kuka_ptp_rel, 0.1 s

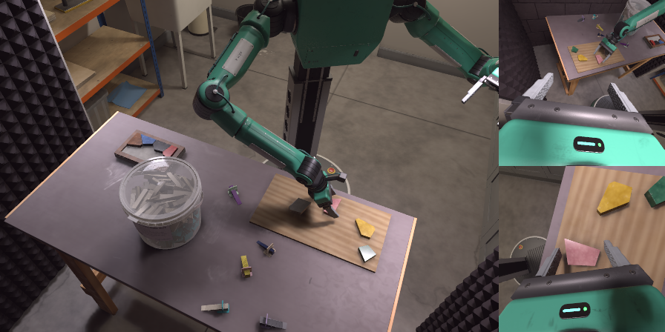R joints 75 38 -108 93 -85 34 -32, 591 -94 42, 9 53 -84, 98 -19 -1, 85. L joints 32 51 -1 112 -84 89 -24, 556 317 385, 34 -71 -62, -88 -47 5, 110. Torso joints 813. Base. Camera 1322 -503 1149, -65 10 -76, 15 99 0

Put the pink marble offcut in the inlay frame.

R: PTP_REL {A1 -0.33, A2 -0.17, A3 -0.04, A4 -0.30, A5 -0.09, A6 -0.23, A7 -0.14}
